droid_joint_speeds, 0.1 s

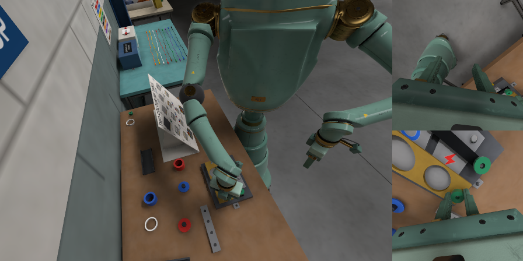R joints 64 6 -94 45 97 -78 -103, 519 -87 57, 1 0 -100, 20 98 0, 25. L joints 54 53 -82 118 90 -98 153, 337 225 142, -1 0 -100, 84 -54 0, 66. Torso joints 511. Base. Camera 802 -66 806, -61 -23 -76, -24 97 -10

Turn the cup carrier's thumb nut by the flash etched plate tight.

[0.13, -0.01, -0.32, 0.02, 0.24, 0.13, 2.11, 1.00, 0.02, 0.01, 0.00, 0.01, 0.02, -0.02, 0.01, 0.40, -0.007, 0.000, 0.000, 0.00]
